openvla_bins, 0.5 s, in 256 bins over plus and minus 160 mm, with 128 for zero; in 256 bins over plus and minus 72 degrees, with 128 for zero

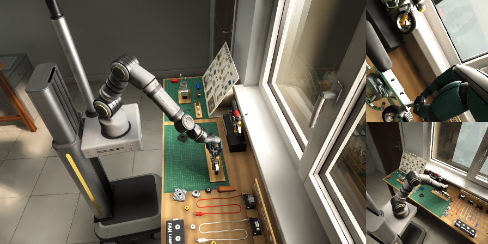R 145 136 1110, 20 84 50, 98 -22 -2, 5, tips 13 28 104, 13 52 106, 6 38 56. Base. Camera 998, -5 -73 -68

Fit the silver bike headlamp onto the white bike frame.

126 129 130 128 128 128 0 128 130 128 128 126 128 128 128 128 128 128 128
